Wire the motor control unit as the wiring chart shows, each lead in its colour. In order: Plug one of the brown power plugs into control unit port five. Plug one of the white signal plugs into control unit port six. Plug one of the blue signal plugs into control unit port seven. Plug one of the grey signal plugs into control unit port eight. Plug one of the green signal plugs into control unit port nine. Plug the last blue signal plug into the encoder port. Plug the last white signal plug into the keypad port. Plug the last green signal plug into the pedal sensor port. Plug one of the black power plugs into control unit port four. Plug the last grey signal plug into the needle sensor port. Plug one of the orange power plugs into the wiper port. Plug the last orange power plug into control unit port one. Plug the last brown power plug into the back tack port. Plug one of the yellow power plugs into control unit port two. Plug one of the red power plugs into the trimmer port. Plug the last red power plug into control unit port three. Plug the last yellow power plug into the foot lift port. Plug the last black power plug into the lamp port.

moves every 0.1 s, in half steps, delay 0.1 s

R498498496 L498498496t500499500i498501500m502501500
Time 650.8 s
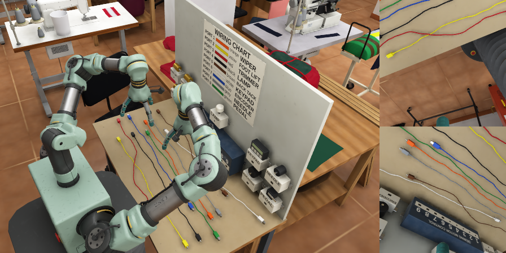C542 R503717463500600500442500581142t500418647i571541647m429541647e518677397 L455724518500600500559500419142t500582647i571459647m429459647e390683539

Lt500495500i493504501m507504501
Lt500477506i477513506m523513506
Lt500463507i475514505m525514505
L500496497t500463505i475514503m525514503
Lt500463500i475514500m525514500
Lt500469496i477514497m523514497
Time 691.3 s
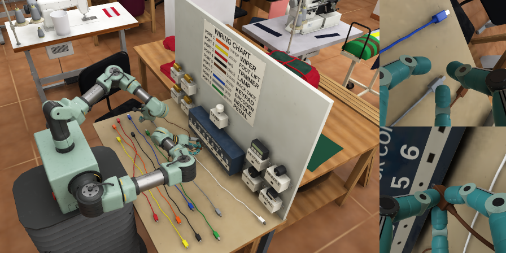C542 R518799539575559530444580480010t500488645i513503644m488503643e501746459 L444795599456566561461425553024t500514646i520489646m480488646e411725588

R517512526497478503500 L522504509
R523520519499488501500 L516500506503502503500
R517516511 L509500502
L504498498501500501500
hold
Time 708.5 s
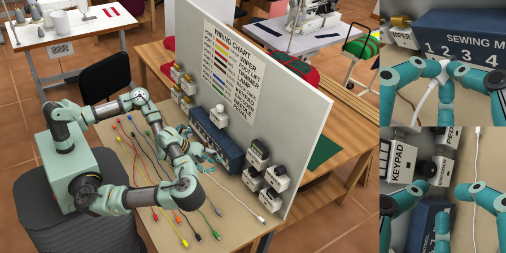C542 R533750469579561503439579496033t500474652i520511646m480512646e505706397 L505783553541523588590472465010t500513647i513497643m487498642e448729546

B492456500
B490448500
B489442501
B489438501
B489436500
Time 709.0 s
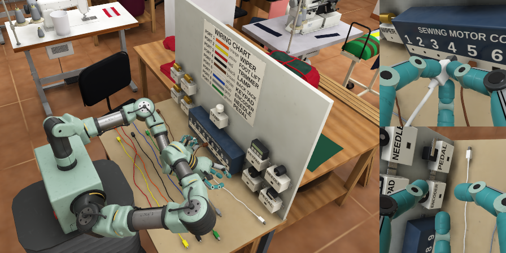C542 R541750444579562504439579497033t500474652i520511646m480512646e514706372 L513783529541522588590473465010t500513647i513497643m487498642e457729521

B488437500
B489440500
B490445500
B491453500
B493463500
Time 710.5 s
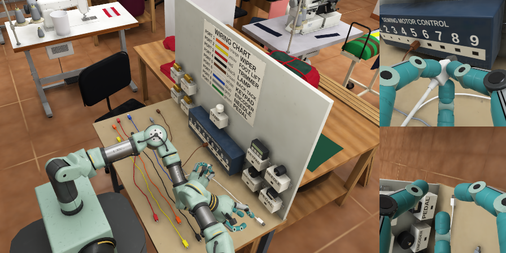C542 R556750406579562504438579497033t500474652i520511646m480512646e527706337 L527783491541522589590473465010t500513647i513497643m487498642e470729486

hold
hold
hold
hold
L492492523504500504500
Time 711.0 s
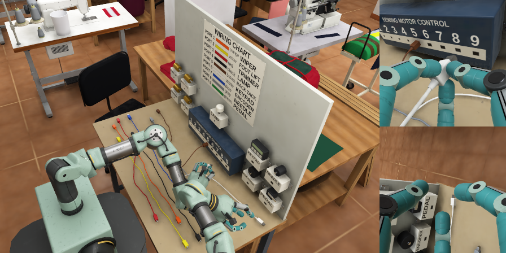C542 R556750407579562504438579497033t500474652i520511646m480512646e527706337 L527783491541522588590473465010t500513647i513497643m487498642e470729486

L491488548510500510500
L486484585518500516500
L486484610523502519500
L485486625526502519500
L487492629529504516500
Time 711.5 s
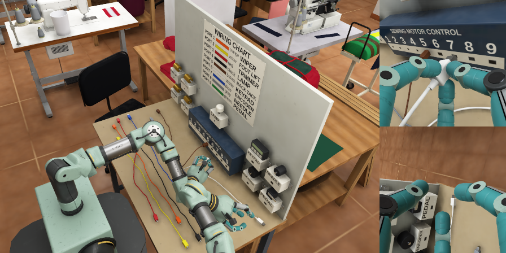C542 R556750407579562504438579497033t500474652i520511646m480512646e527706338 L526781505539517590592485463010t500513647i513497643m487498642e464732498

L487506626529504513500
Re503506503 L488526617529504510500e458552554
L488560587524502509500e465590541
L488590554520500505500e481616518
L494604527513498504500e493616496
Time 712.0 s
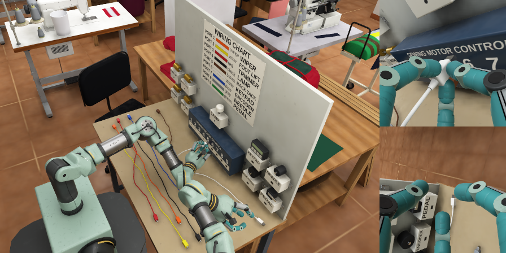C542 R556750407579562504439579497033t500474652i520511646m480512646e527706337 L524784527540504592592499460010t500513647i513497643m487498642e456739508

L506594514e502602480
L517570511504500501500
L523548510
L519524509e509526481
L509510505e508514488
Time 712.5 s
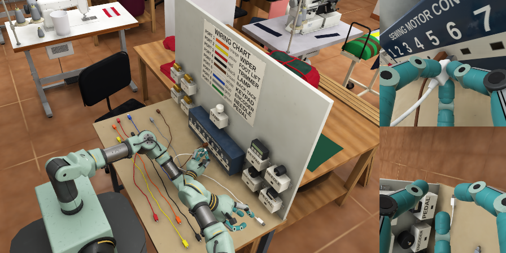C542 R556750407579562504439579497033t500474652i520511646m480512646e527706337 L526802532539499592592504461010t500513647i513497643m487498642e456758506

Le500508497
hold
hold
hold
L504498504500498500500
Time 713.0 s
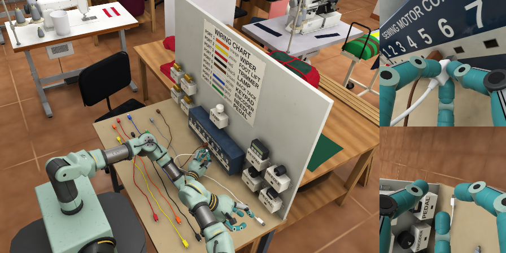C542 R556750407579562504439579497033t500474652i520511646m480512646e527706337 L528803533539499592592504461010t500513647i513497643m487498642e456760505

L513498509499498501500
L516496509
L512496508e510504490
L506496505e501512496
L503496503e500516497
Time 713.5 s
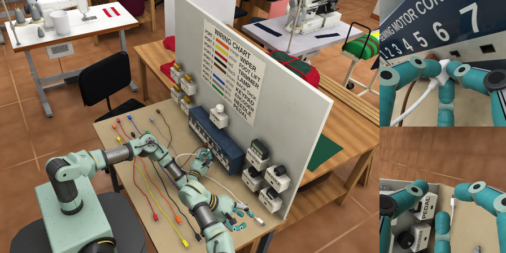C542 R556750407579562504438579497033t500474652i520511646m480512646e527706337 L530803534539499592592504462010t500513647i513497643m487498642e457760504

L502496504
L503496503
L504496504
L506496505
L506498505
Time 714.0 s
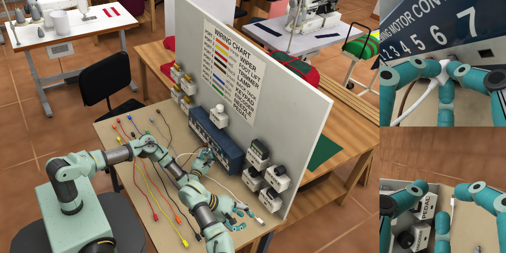C542 R556750407579562504438579497033t500474652i520511646m480512646e527706337 L532803535538500592592504462010t500513647i513497643m487498642e457761504

L506498505
L506496505
L503496506
hold
hold
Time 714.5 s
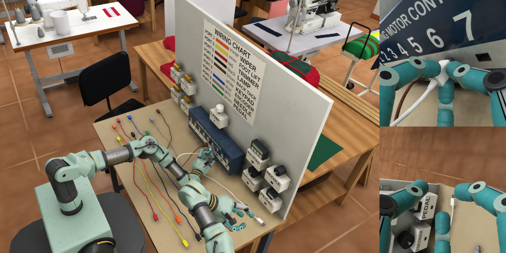C542 R556750407579562504439579497033t500474652i520511646m480512646e527706337 L533804536538500592592504462010t500512647i513496643m487497642e458761503

hold
L503496506
L507496507
L512496511501502499500
L512494514
L513494518
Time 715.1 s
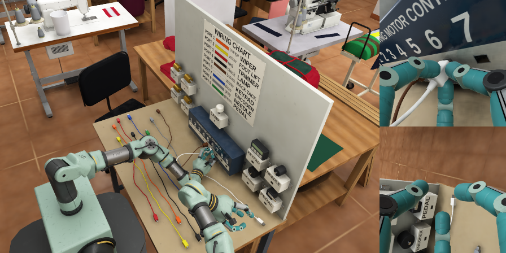C542 R555750407579562504439579497033t500474652i520511646m480512646e527706337 L533804536539500592592504461010t500512647i513496643m487496642e458761502

L515494519
hold
hold
hold
hold
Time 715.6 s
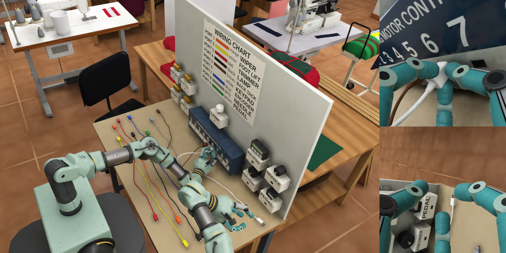C542 R555750406579562504439579497033t500474652i520511646m480512646e527706338 L535804537539499592592504461010t500511646i513494642m487495642e459762501

L503494511
L499494507
L496496504
L493496502
L494496500
L494496500
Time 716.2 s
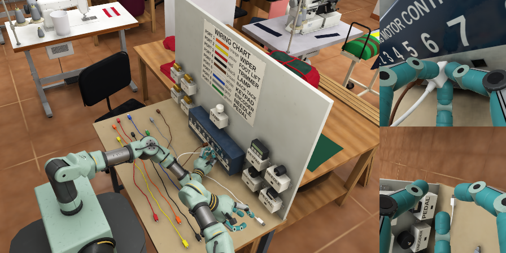C542 R556750407579562504438579497033t500474652i520511646m480512646e527706338 L535804537539499592592504461010t500512647i513495642m487496642e458762502

hold
hold
hold
Lt500503500i510494498m490494498
Lt500504499
Lt500505499i510494498
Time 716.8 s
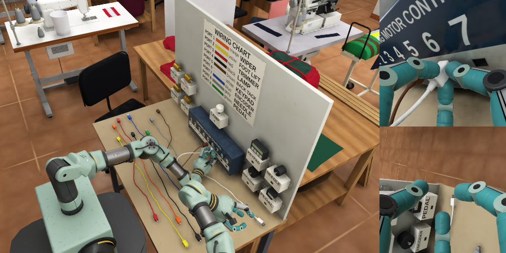C542 R556750407579562504438579497033t500474652i520511646m480512646e527706337 L534804537539499592592504461011t500512647i513495642m487496642e458761502

Li510494499m489493498
Lt500503501i503498501m495497501
Lt500500502i500500502m498499501
Lt500497503m501501502
Lt500495503
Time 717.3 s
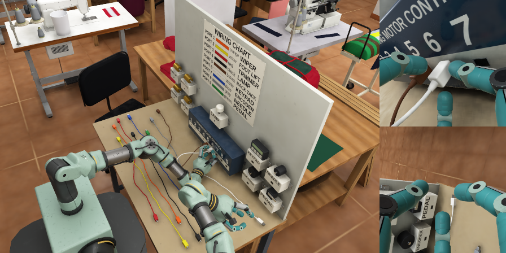C542 R556750407579562504439579497033t500474652i520511646m480512646e527706337 L534803537539499592592504461030t500515646i524488641m475489640e458761502

Lt500495502m502501500
Lt500497500i499501500m501501500
Lt500499498
Lt500502496
Lt500507496
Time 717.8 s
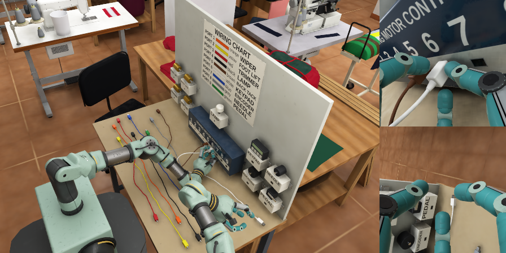C542 R556750407579562504438579497033t500474652i520511646m480512646e527706337 L535804536540499592592504460025t500511648i522490642m476490641e458761502

Lt500509496
Lt500505497
L497496494t500499501i499499502m502499503
L492496476t500494504
L487488455499498499500i498499503m503499503
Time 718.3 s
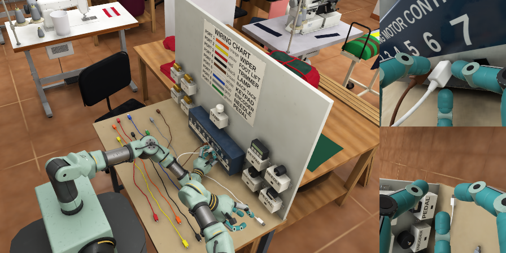C542 R556750407579562504438579497033t500474652i520511646m480512646e527706337 L534803537539499592592504461030t500518643i522490642m476490641e458761502

L482460448493492493500t500497502i498500503m502500503
L483426460485486486500t500499500m502500503
L484394494479480481500
L484380523475476477500e493438526
L481374547472472474500m501500500
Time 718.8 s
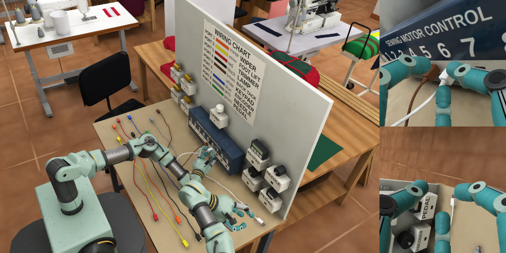C542 R556750407579562504438579497033t500474652i520511646m480512646e527706337 L532794529534503594594496466024t500513647i520489646m479489647e457759504

L477378555471472473500
L466390561472470471500
L456408563475470471500
L440430565478468468500
L430448566482468467500
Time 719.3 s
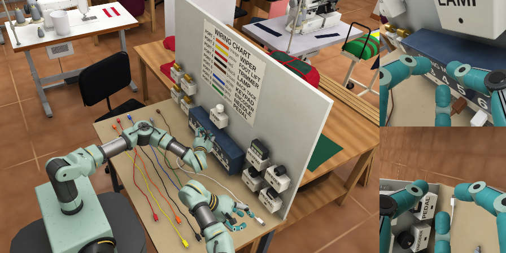C542 R556750407579562504438579497033t500474652i520511646m480512646e527706337 L526771541516518597596473489023t500513647i520489646m480489647e453746511

L419466564485468467500e456490539
L411480564486468468500e452496540
L402494565487466467500e444498543
L396504565490466466500e438506543
L392514564492466465500e435488544
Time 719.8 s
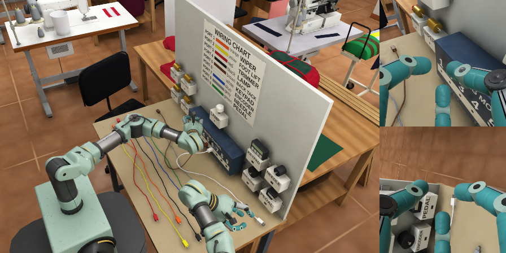C542 R556750407579562504439579497033t500474652i520511646m480512646e527706337 L507765556498529596584449517023t500513647i520489646m480489647e440744522

L389520564493466466500e434466542
Re503502503 L385528563493464466500e432450538
L381536561494464468500e426466535
L381538561494464468500
L381542561494466468500
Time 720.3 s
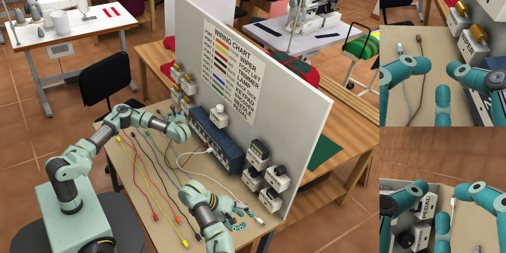C542 R555750407579562504439579497033t500474652i520511646m480512646e527706337 L486770568484535592565434537023t500513647i520489646m480489647e428738529

L384542561493466466500
L384544561493466466500
L386544561496466466500
L389544561496466466500
L393546559496466466500
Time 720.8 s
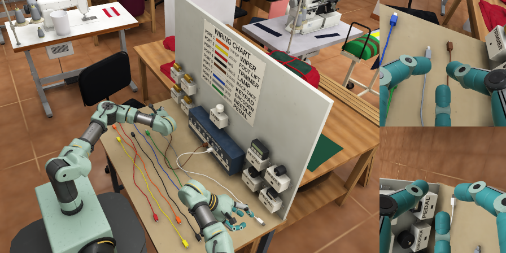C542 R555750407579562504439579497033t500474652i520511646m480512646e527706337 L462780581471544585537423552023t500513647i520489646m480489647e409740535

L398546558496466466500
L403548558497466465500
L410550556500466465500
L419554556500466465500
L426558554501468466500
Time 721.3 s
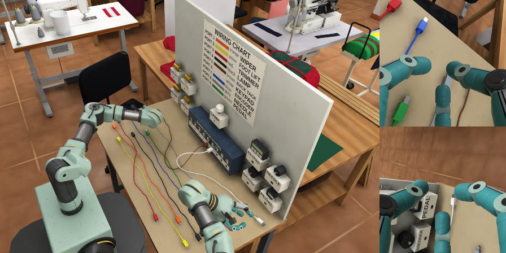C542 R555750407579562504439579497033t500474652i520511646m480512646e527706337 L439792595463555575499419559023t500513647i520489646m480489647e391746537

L434562554501470466500
L440566550502472469500
L452562543502480477500
L466554534
L482534519
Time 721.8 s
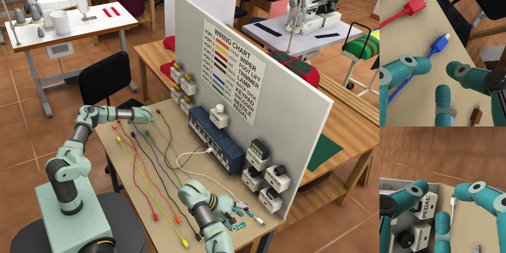C542 R555750407579562504439579497033t500474652i520511646m480512646e527706337 L427805605461563568471422556023t500513647i520489646m480489647e387749537

hold
hold
hold
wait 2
L500496497
L501496496
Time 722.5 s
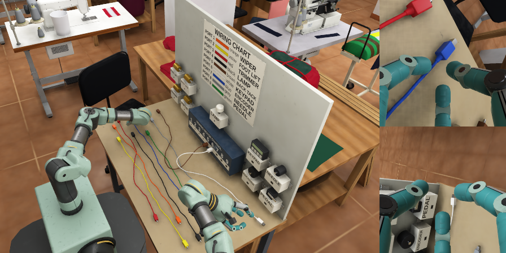C542 R555750407579562504439579497033t500474652i520511646m480512646e527706337 L424810608462563568469422555023t500513647i520489646m480489647e387751537

hold
hold
L501496496
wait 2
L492502509499498499500
L485508522500496497500
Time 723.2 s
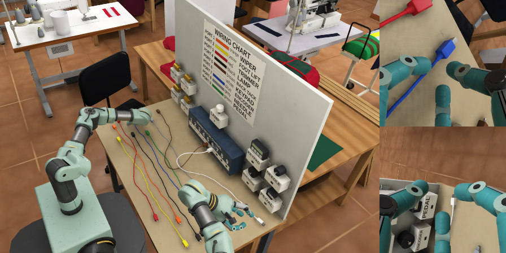C542 R555750407579562504439579497033t500474652i520511646m480512646e527706337 L425810608462563568469422555023t500513647i520489646m480489647e387751537

L479514535501494499500
L475518539
L477518536
L481514529
L488510519500500500500
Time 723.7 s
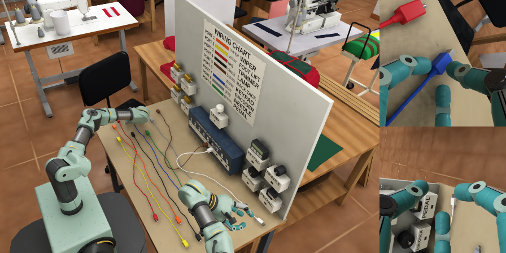C542 R555750407579562504439579497033t500474652i520511646m480512646e527706337 L420814616460563567467422554023t500513647i520489646m480489647e390754537

L489506512
hold
L496498502
hold
hold
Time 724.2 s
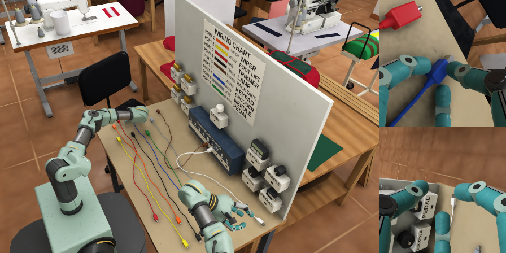C542 R555750407579562504439579497033t500474652i520511646m480512646e527706337 L419816618460563566467423554023t500513647i520489646m480489647e390754536

hold
Li486508498m514508498
Li479511488m521512488
Li479511488m521512488
Li479510486m521510486
Li477505486m523505486
Lt500500499i476502486m524502486
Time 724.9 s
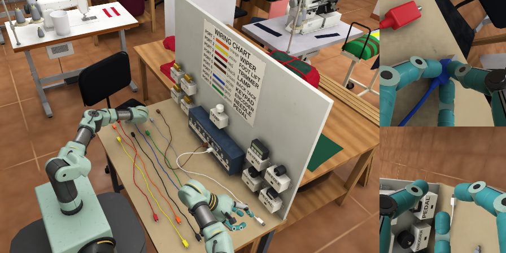C542 R555750407579562504439579497033t500474652i520511646m480512646e527706337 L419816618460563566467423554011t500514647i513498643m487498644e390754536

hold
Lt500499498
Lt500498499
hold
hold
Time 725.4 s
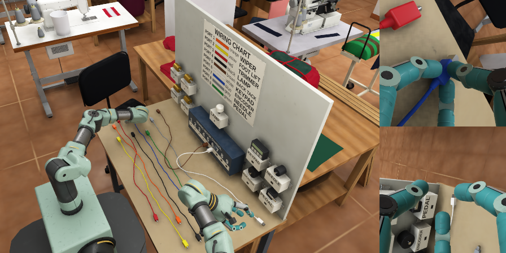C542 R555750407579562504439579497033t500474652i520511646m480512646e527706337 L419816618460563566467423554011t500514646i513498643m487498643e390754536

L504474490
L513450480501502501500
L540426463502508507500
L566420449503518517500
L590422441504526525500
L602428439505530530500e555480499
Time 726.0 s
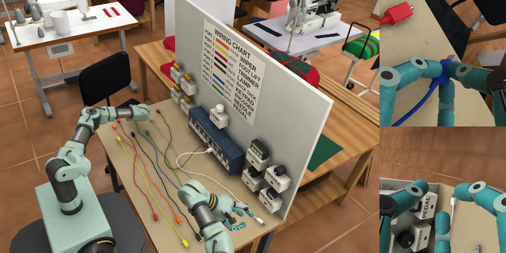C542 R555750407579561504439579497033t500474652i520511646m480512646e527706337 L426805612461560569475420555011t500514646i513497643m487498643e390750537

L608434439506532532500
L608438439506534532500
L606446435507534534500
L605448431507534534500
L605454425508532535500
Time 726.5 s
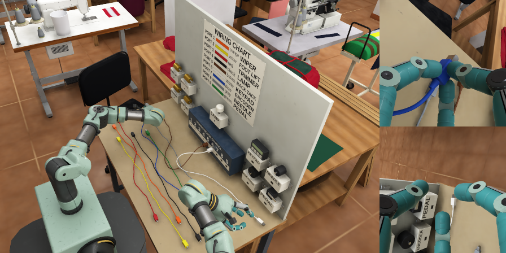C542 R555750407579562504439579497033t500474652i520511646m480512646e527706338 L449792600467549580507416554011t500514646i512497643m487498643e403747536

L604456419508532535500
L603460415510532534500
L600462413510532534500e580490478
L598466408511530535500
L597468407511530535500
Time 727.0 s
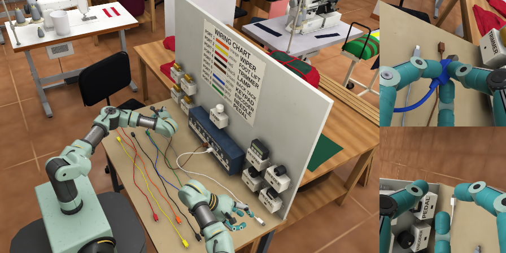C542 R555750407579562504439579497033t500474652i520511646m480512646e527706337 L469784586475538589537418545011t500514646i512497643m487498643e414747534

L597470404513528536500
L594472401511528538500
L592474400511528538500
L591476399511530535500e589486451
L591478399511530535500e593464444
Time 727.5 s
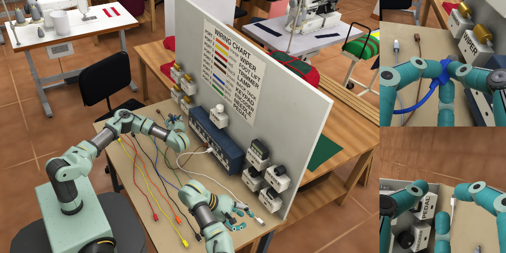C542 R556750407579562504439579497033t500474652i520511646m480512646e527706337 L490778566486525596565429528011t500514646i512497643m487498643e431745527

Re503504503 L589480397513530536500e595444435
L584484400513528536500e593450428
L581488403513528536500
L577494408514528535500
L572502411513528536500
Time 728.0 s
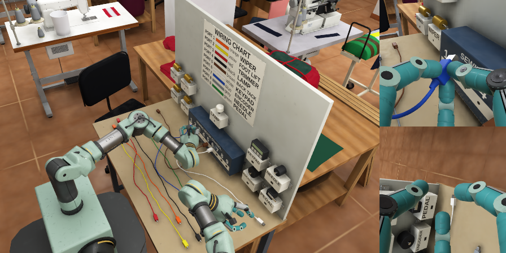C542 R556750407579562504438579497033t500474652i520511646m480512646e527706337 L509775546502514599585448506011t500514646i512497643m487498643e450736514

L566510417514528535500
L559520421514528535500
L550536432514530535500
L539552440516530536500
L522578455517528535500
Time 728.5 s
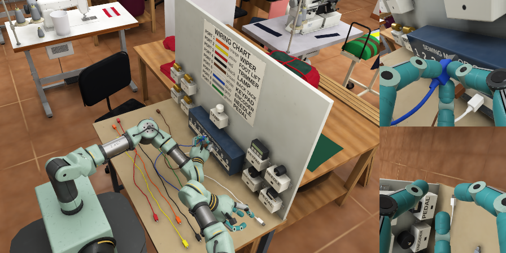C542 R556750407579562504438579497033t500474652i520511646m480512646e527706337 L526779528521507598595474481010t500514646i512497643m487498643e461742503

L511596467518528533500
L508602483517524529500
L512594492514522524500e506566481
L521572503508514515500e502562483
L524550509e501556484
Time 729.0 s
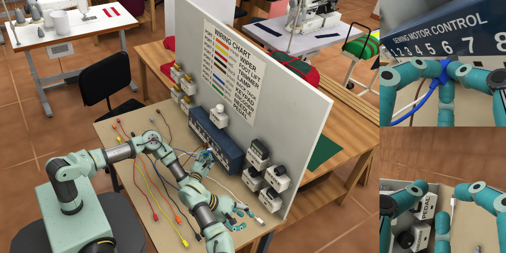C542 R556750407579562504438579497033t500474652i520511646m480512646e527706337 L530796523536502593593497464010t500514646i512497643m487498643e462752499

L519524509e500534489
L507510507500502500500
hold
hold
hold
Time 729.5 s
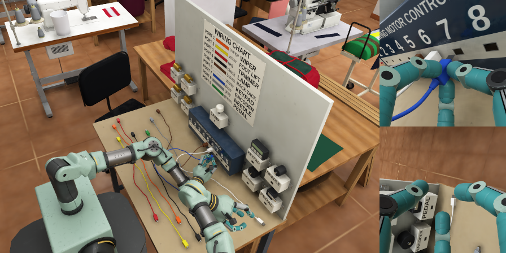C542 R556750407579562504438579497033t500474652i520511646m480512646e527706337 L534803524539501592592501461010t500514646i512497643m487498643e462759498

L497496500
L501496501500498500500
L504498504500498503500
L509500505500496503500e507512487
L507500507e502516491
